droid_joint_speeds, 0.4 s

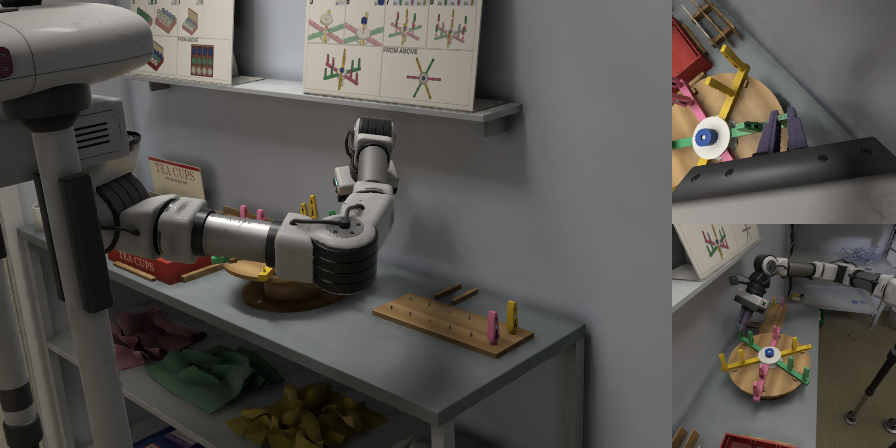R joints 65 80 -79 109 -85 67 -18, 779 17 143, 33 53 -78, 85 -52 0, 11. Torso joints 609. Base. Camera -351 -1126 642, 65 70 -31, 71 -70 -7

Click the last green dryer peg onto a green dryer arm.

[0.00, -0.01, -0.01, 0.00, -0.01, -0.01, -0.01, 0.78, 0.000, 0.000, 0.000, 0.000]
